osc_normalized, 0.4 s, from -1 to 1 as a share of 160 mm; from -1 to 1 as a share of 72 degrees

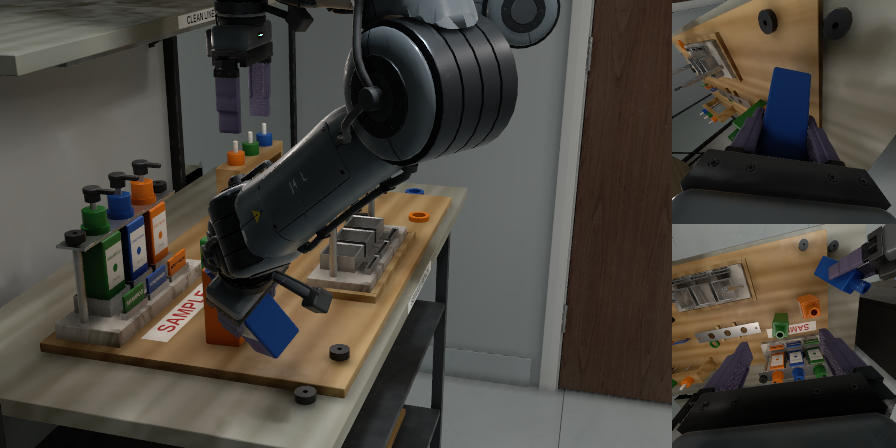R 270 -173 315, 0 0 -100, 0 100 0, 94. L 209 -13 110, 28 -65 -71, 39 75 -53, 54. Base. Camera -184 906 580, 27 -90 -34, -96 -29 0

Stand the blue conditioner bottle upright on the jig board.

[0.000, 0.000, 0.000, 0.000, 0.000, 0.000, -1.00, -0.106, -0.213, -0.079, 0.181, -0.314, -0.235, 0.06, 0.000, 0.000, 0.000]
